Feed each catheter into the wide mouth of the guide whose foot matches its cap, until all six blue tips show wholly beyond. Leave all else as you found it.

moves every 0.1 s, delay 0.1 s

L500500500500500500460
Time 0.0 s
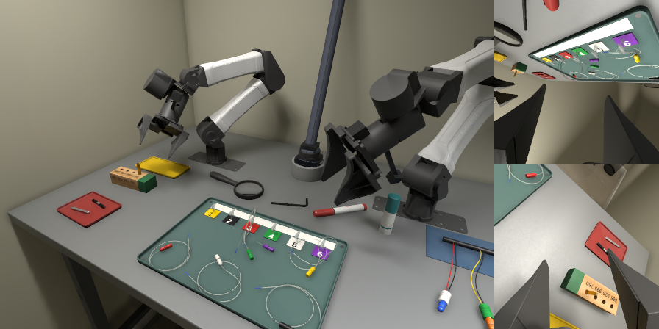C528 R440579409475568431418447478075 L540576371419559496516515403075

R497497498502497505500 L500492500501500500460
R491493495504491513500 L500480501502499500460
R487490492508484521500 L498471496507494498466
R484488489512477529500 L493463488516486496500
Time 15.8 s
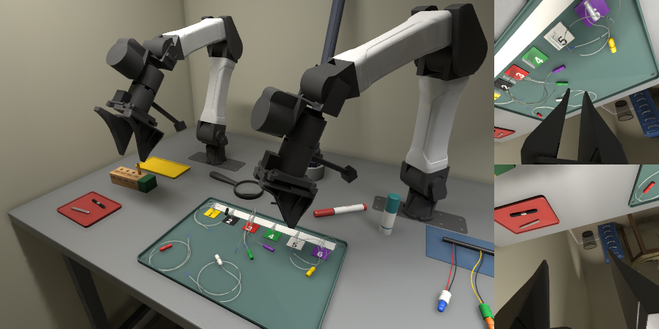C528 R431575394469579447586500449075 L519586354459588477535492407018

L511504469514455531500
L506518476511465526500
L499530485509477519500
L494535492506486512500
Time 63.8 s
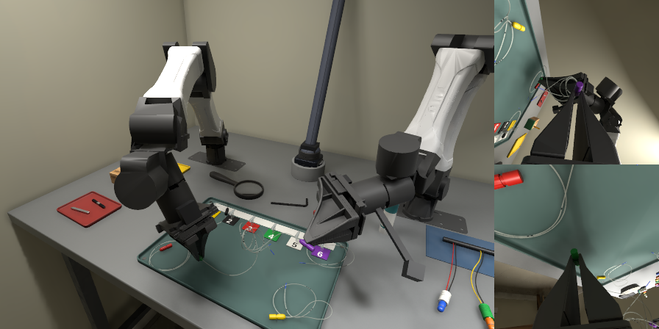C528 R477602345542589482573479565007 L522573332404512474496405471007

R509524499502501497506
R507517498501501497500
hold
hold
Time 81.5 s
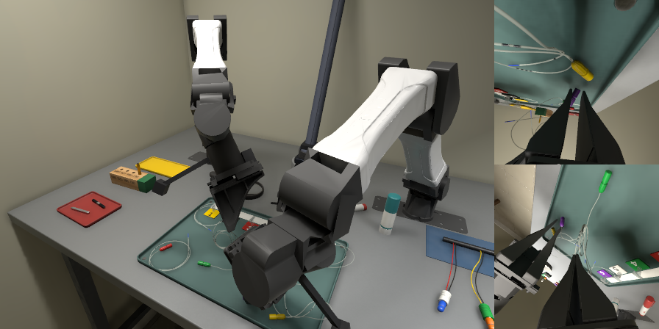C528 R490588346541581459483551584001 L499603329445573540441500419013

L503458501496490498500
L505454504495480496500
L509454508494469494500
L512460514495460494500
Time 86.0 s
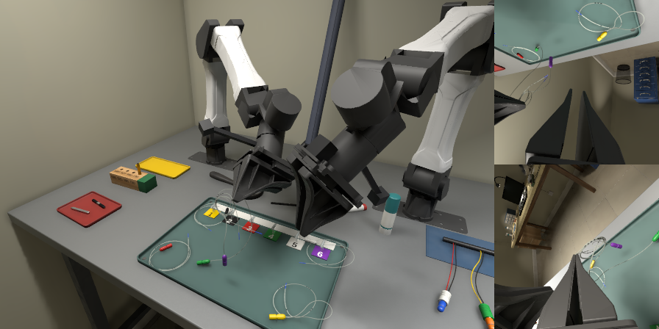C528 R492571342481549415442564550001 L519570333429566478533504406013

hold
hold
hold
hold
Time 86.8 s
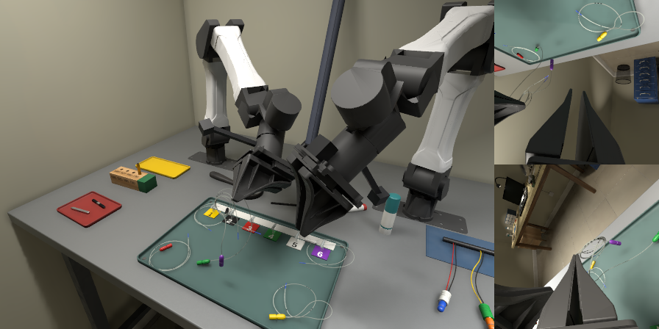C528 R492571342481549415442564550001 L519570333429566478533504406013

R502497509496492483500 L490498507524490498500
R503493510494490480500 L484497508530487498500
R503488509491489479500 L484500511535485496500
R504489507491488479500 L488504515539483494500
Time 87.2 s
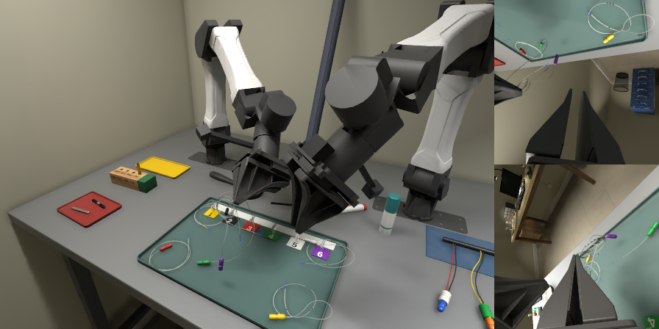C528 R492574345488552415444567549001 L516569333430569482538515409013

R506494507491487480500 L490506518542481492500
R507496507491486481500 L491506519543480491500
R507494507490486481500 L491505520543479490500
R508492507489485482500 L490504520542479489500
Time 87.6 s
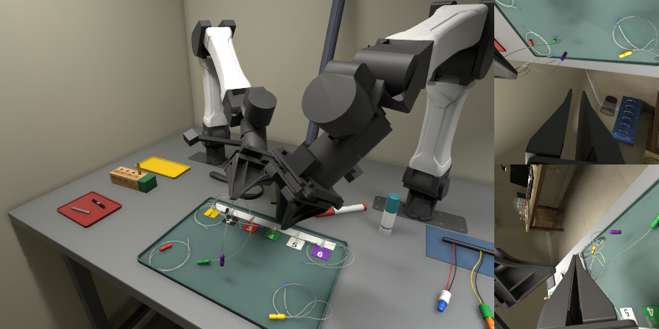C528 R491574348502549413451577541001 L511570335434575495551539423013

R508489507488485482500 L491504519542478488500
R508488508488485483500 L491503520541477487500
R508493508489484484500 L490503521541477485500
R508499508490484484500 L489502523540478484500
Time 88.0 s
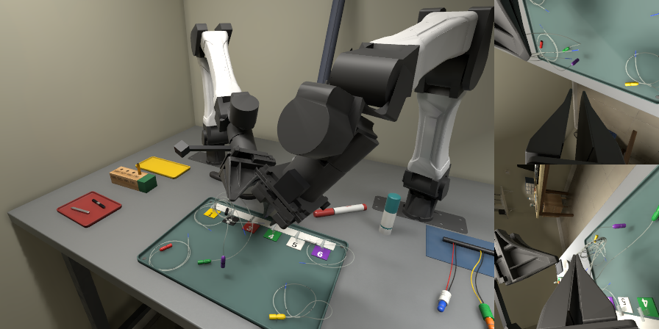C528 R490577350517543412457584533001 L506571339439579509565556449013

R508499509490483485500 L488502524539478483500
R508497509489483486500 L487501524539478482500
R509494509488482487500 L488502524538477481500
R509493509487482488500 L487501523538477480500
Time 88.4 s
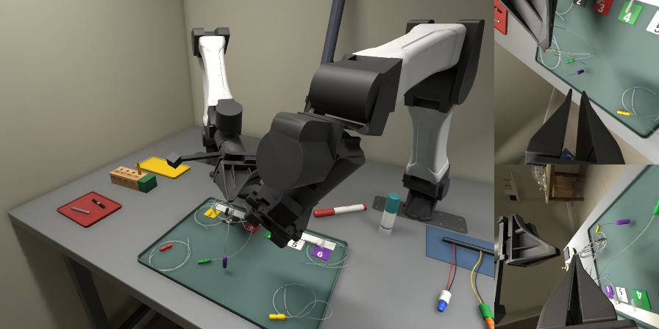C528 R490579353532536412463590524000 L503572343446581523579558481013

R508495508488483489500 L487501523537477480500
R508496508489484491500 L486500523536477479500
R509494507 L487499522534478480500
L487499520531480480500
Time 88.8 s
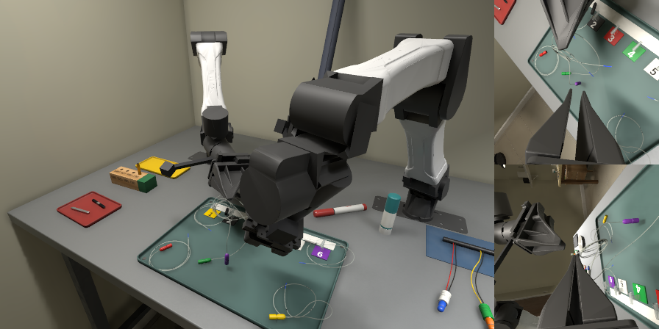C528 R489580355544526414469594512000 L499572347452580537588546513013

L489499518527482482500
L489499515524485484500
L492500513519489487500
hold
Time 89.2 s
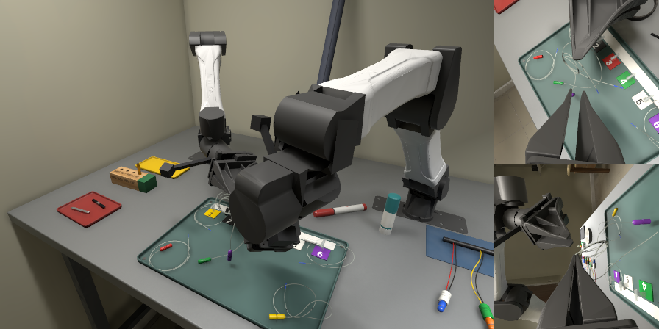C528 R491577355550519416471596505000 L496572351457577547589527537013

R501503503500498498500
hold
hold
hold
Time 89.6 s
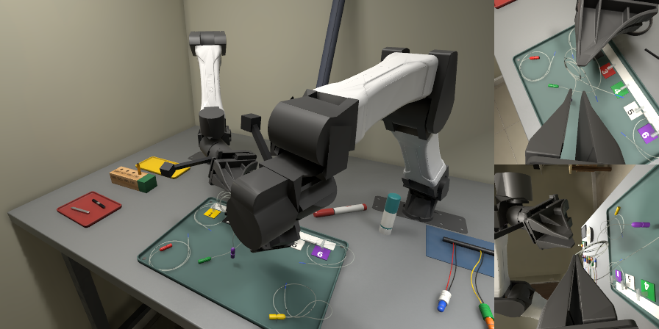C528 R491577355551518416472596504000 L496572352459575551588519544013

L496501504504499498500
hold
hold
hold
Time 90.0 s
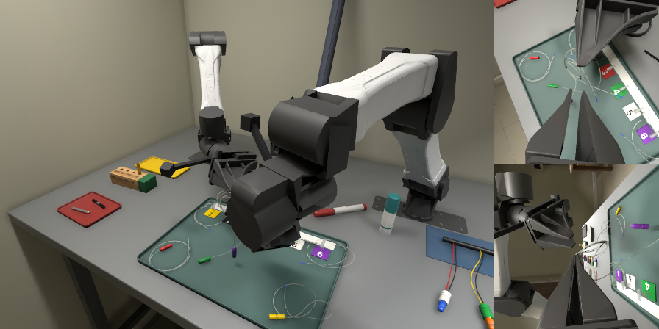C528 R491577355551518416472596503000 L496572352459575551588518544013

hold
hold
L499497501504497503497
L501494499505495508500
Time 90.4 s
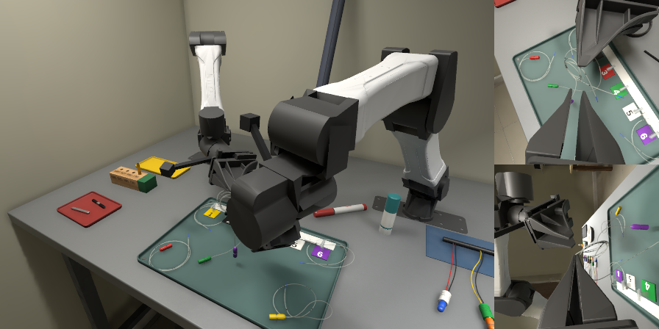C528 R491577355551518416472596503000 L496572352459575551588518545013

L502496499508494510500
L501495500509493512500
L497489497508493515500
L495486497508493517500
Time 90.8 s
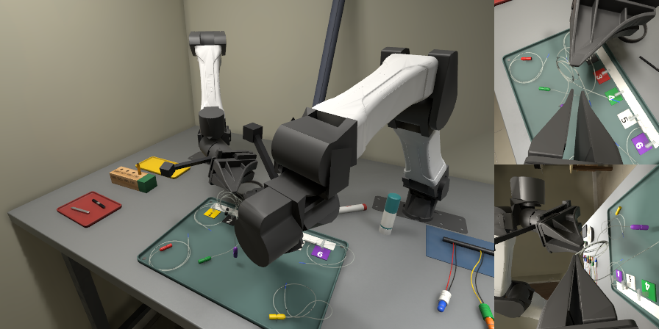C528 R491577355551518416472596503000 L497576353457570556586514549010

L495487499509493517500
L495489501509494516500
L493489504508495514500
L491487507506497513500
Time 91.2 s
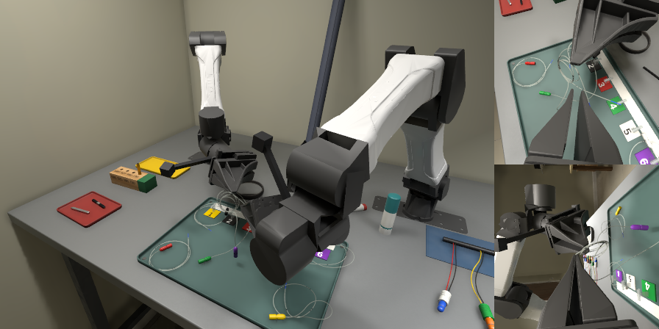C528 R491577355551518416472596503000 L497577354448561560582516555010

L490485508504498512500
L490483509
hold
hold
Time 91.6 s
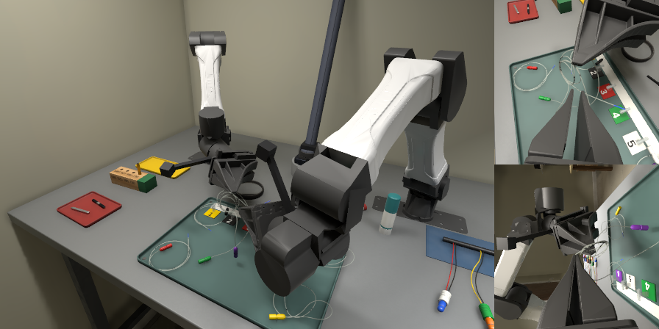C528 R491577355551518416472596503000 L496578356443553562579517558010

hold
hold
hold
hold
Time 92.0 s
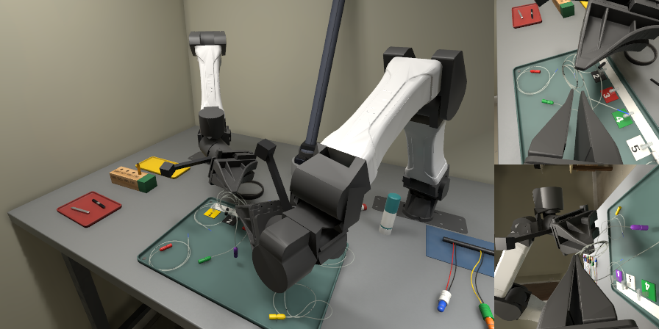C528 R491577355551518416472596503000 L495578356441552562579519559010

L497482504497501505500
L496480503496502505500
L494489504498502503500
L492499504499502501500
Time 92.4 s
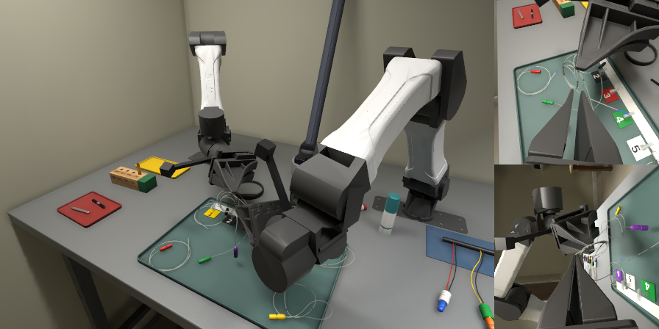C528 R491577355551518416472596503000 L495577356441552562579519559010

L492501504500502501500
L492502504
L493503503500502500500
hold
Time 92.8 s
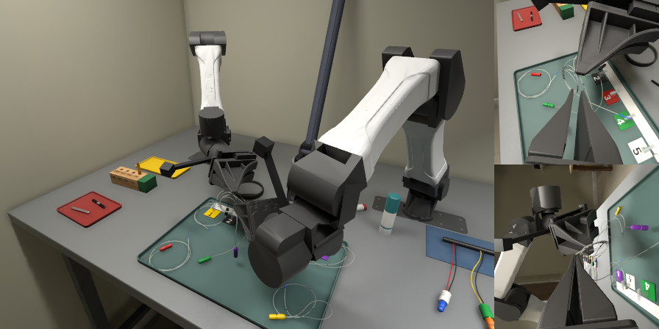C528 R491577355551518416472596503000 L494577357442552563579520557010

hold
hold
hold
L496505502501501499497
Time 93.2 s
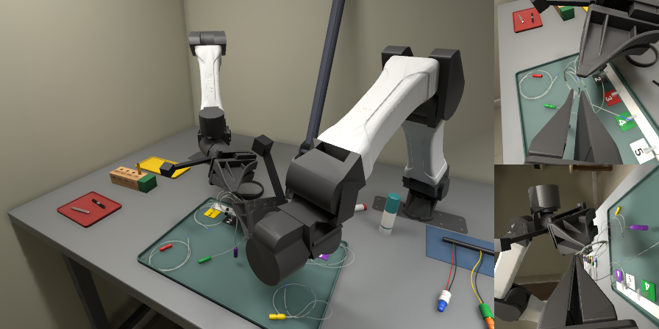C528 R491577355551518416472596503000 L493577357441552562579521557010

hold
L496505502501501499497
hold
hold
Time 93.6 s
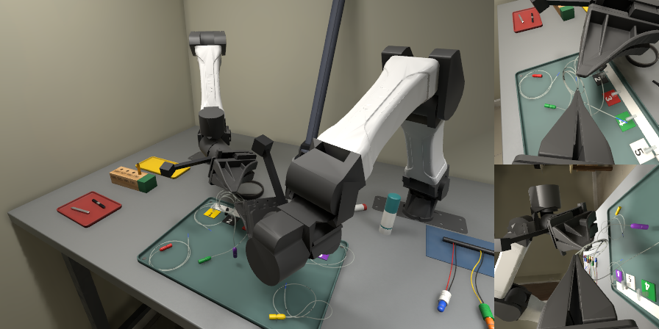C528 R491577355551518416472596503000 L493577357441552562579521557000

hold
hold
hold
R499499504500500499500
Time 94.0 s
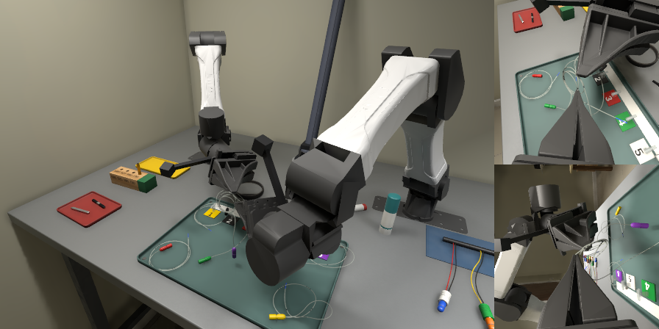C528 R491577355551518416472596503000 L493577357441552562579521557000

R498494504498500500500
R497493505498501500500
R497493506
hold
